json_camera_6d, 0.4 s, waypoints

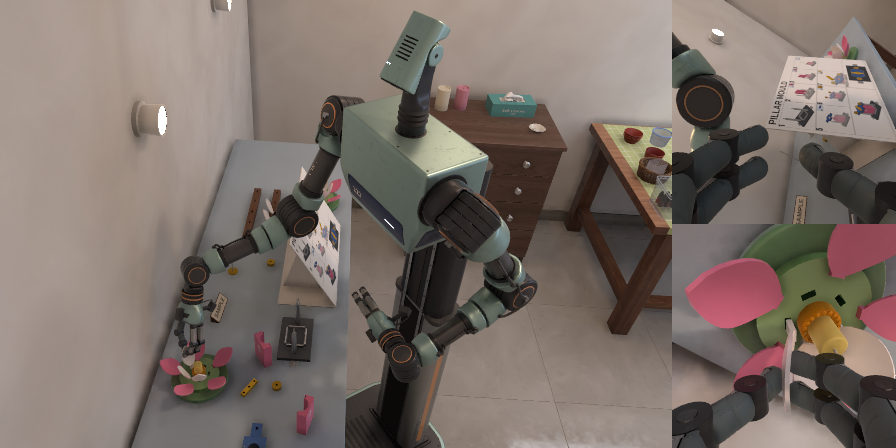R -418 352 1577, -16 96 23, 78 26 -57, 0, tips 0 -7 145, 12 10 146, -12 9 146. L 71 196 1488, -38 -54 75, 42 62 66, 20, tips 0 19 145, 12 -18 147, -12 -18 146. Base. Camera 2192, 5 -77 -64
{"right": {"position": [-0.418, 0.352, 1.577], "rotation": [0.606, -0.092, 0.790, 0.780, 0.264, -0.568], "gripper": 0.000, "thumb": [0.000, -0.007, 0.145], "index": [0.012, 0.010, 0.146], "middle": [-0.012, 0.009, 0.146]}, "left": {"position": [0.071, 0.196, 1.488], "rotation": [0.825, -0.565, 0.008, 0.419, 0.622, 0.662], "gripper": 0.020, "thumb": [0.000, 0.019, 0.145], "index": [0.012, -0.018, 0.147], "middle": [-0.012, -0.018, 0.146]}, "base": [0.000, 0.000, 0.000]}

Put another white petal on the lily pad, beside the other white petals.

{"right": {"position": [-0.418, 0.359, 1.583], "rotation": [0.606, -0.092, 0.790, 0.780, 0.264, -0.567], "gripper": 0.000, "thumb": [0.000, 0.013, 0.134], "index": [0.012, -0.007, 0.138], "middle": [-0.012, -0.009, 0.138]}, "left": {"position": [0.071, 0.196, 1.488], "rotation": [0.826, -0.564, 0.010, 0.418, 0.624, 0.661], "gripper": 0.020, "thumb": [0.000, 0.018, 0.145], "index": [0.012, -0.018, 0.147], "middle": [-0.012, -0.018, 0.146]}, "base": [0.000, 0.000, 0.000]}
